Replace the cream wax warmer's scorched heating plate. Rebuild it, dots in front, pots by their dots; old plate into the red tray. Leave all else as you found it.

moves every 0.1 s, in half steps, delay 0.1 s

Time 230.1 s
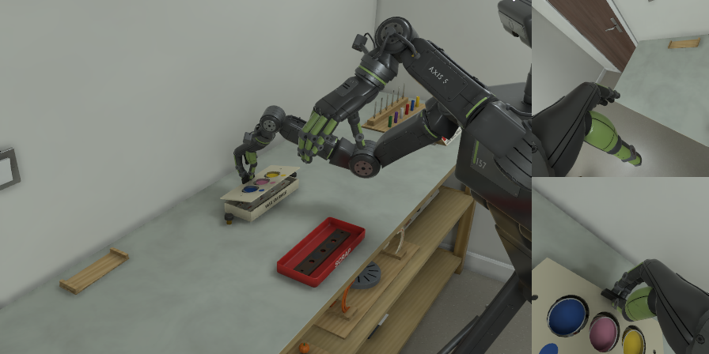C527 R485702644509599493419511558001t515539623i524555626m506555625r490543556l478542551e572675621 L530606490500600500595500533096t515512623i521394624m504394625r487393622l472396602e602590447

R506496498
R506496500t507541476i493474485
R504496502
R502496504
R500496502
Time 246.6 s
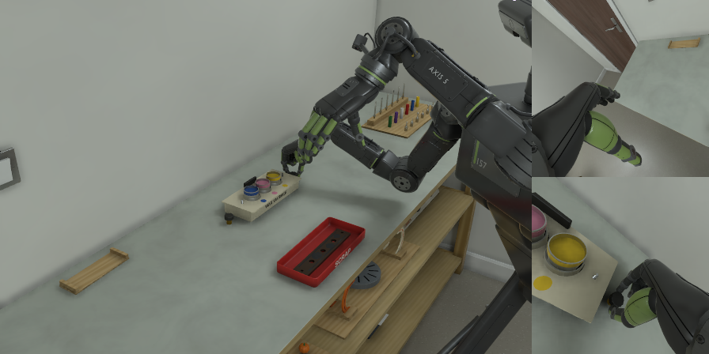C527 R521713671500600500418500558013t515526624i515565626m506543575r490540566l478539560e606691629 L530606490500600500595500533096t515512623i521394624m504394625r487393622l472396602e602590447

Rt501511497i502487496m500500497r500500497l501500497
Rt501514496i502487496m500500497
Rt501515496i502486496m500500497r500500497l501500497
Rm500500497r500500497l501500497
Rm500500497
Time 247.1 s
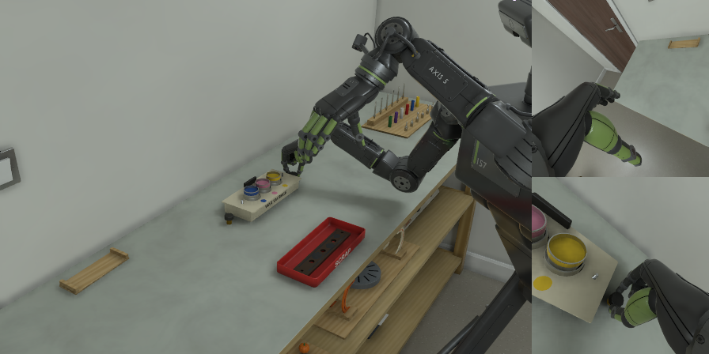C527 R521713671500600500418500558010t515528624i516563625m506543571r490540563l479539557e606691629 L530606490500600500595500533096t515512623i521394624m504394625r487393622l472396602e602590447

Rm500500497r500500497l500500498
Rm500500497r500500497l500500498
R502494498
R502478498m500500497r500501498l500501498
R502458498
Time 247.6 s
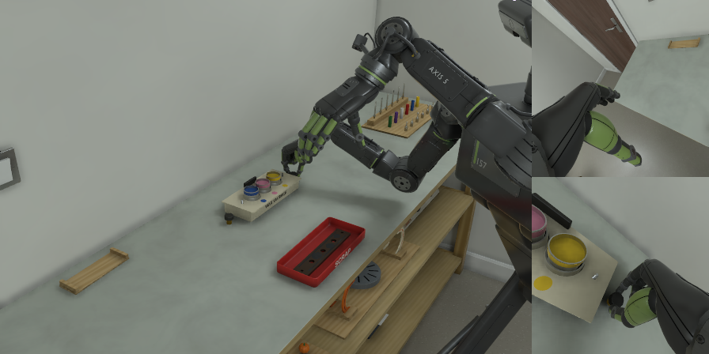C527 R521712671500600500418500558011t515527624i516563625m506543566r490540559l479539553e606691629 L530606490500600500595500533096t515512623i521394624m504394625r487393622l472396602e602590447

R502438498
R500428496m500501498r500501499l500501499
R492438486
R481460471
R471484459m500501499r499501499l500501499
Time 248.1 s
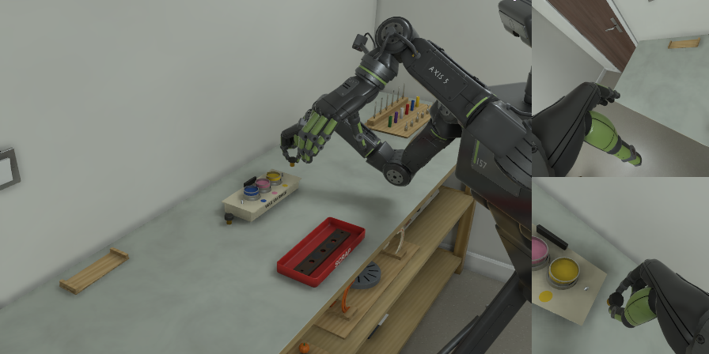C527 R519697669500600500418500557011t515527624i516563625m506544563r490541557l478541551e601687632 L530606490500600500595500533096t515512623i521394624m504394625r487393622l472396602e602590447

R467500453500498500500
R473506459
R481502471
R492500486
R500498496
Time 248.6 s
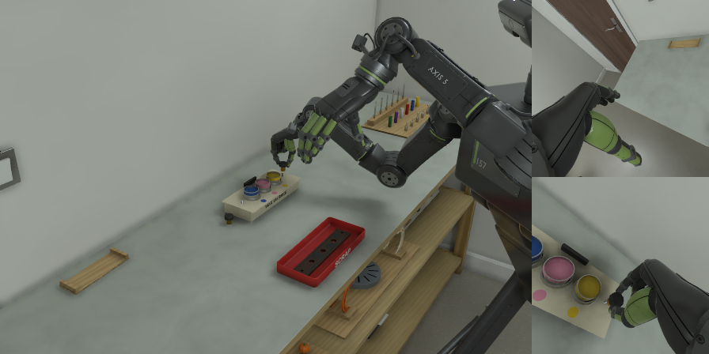C527 R512697659500600500418500557012t515527624i516563625m506545562r490542556l478542551e595687629 L530606490500600500595500533096t515512623i521394624m504394625r487393622l472396602e602590447

hold
hold
hold
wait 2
R502500500
R504504500
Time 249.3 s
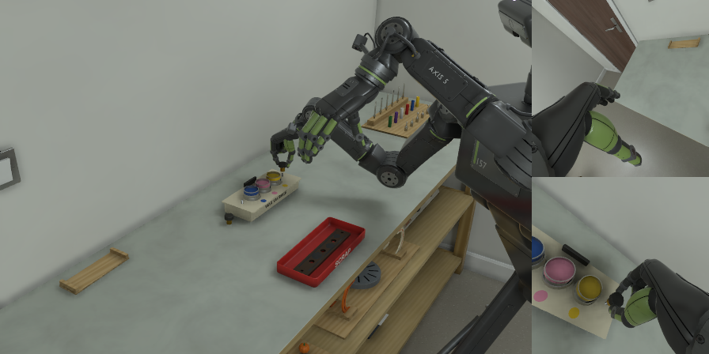C527 R512697659500600500418500557012t515527624i516563625m506545562r490542556l478542551e595687628 L530606490500600500595500533096t515512623i521394624m504394625r487393622l472396602e602590447

R504508500
R504508500
R502508500
R502508500
R502508498
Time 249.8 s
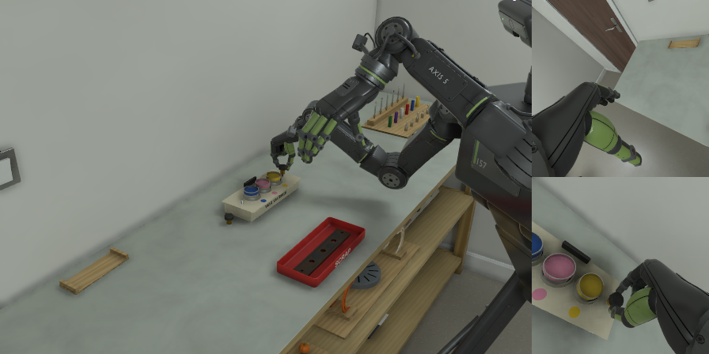C527 R512700659500600500418500557012t515527624i516563625m506545562r490542556l478542551e596688628 L530606490500600500595500533096t515512623i521394624m504394625r487393622l472396602e602590447

R502504498
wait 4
R504498500
hold
hold
R504498502500542500500
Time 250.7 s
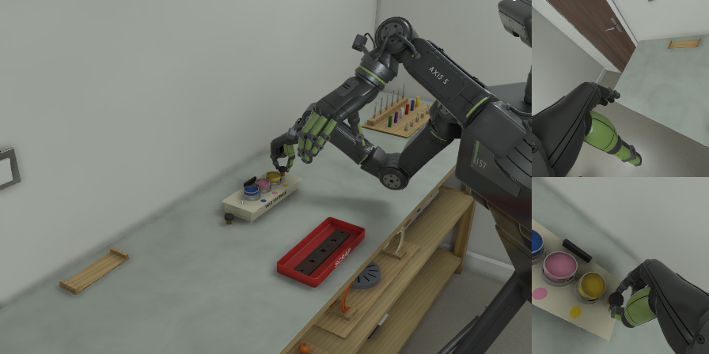C527 R512702659500600500418500557011t515528624i515563625m506545562r490542556l478542551e597688628 L530606490500600500595500533096t515512623i521394624m504394625r487393622l472396602e602590447

R504500502500584502500t502515496i502485495r500501499
R504500500502600502500
R504500500502598500500
R504496500500586500500
R504494500500568500500
